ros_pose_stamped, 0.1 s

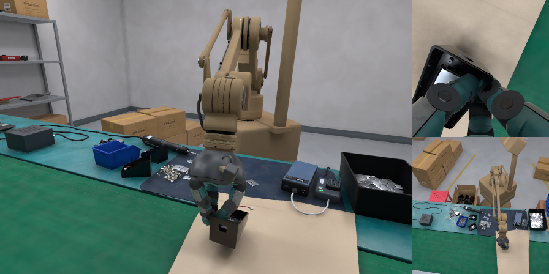R 498 643 66, 20 27 -94, 71 -71 -5, 0, tips 0 -13 120, 8 4 119, -8 5 119. Camera 656 980 342, -37 -87 -32, -92 38 2
pose: {position: {x: 0.4976, y: 0.6431, z: 0.0660}, orientation: {x: -0.913, y: -0.372, z: -0.143, w: 0.088}}
gripper: {position: 0.0000}
thumb: {thumb_x: 0.0000, thumb_y: -0.0125, thumb_z: 0.1199}
index: {index_x: 0.0078, index_y: 0.0045, index_z: 0.1187}
middle: {middle_x: -0.0082, middle_y: 0.0047, middle_z: 0.1191}

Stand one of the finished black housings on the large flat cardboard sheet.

pose: {position: {x: 0.4972, y: 0.6426, z: 0.0472}, orientation: {x: -0.912, y: -0.374, z: -0.144, w: 0.089}}
thumb: {thumb_x: 0.0000, thumb_y: 0.0027, thumb_z: 0.1088}
index: {index_x: -0.0049, index_y: -0.0033, index_z: 0.1079}
middle: {middle_x: 0.0066, middle_y: -0.0041, middle_z: 0.1063}
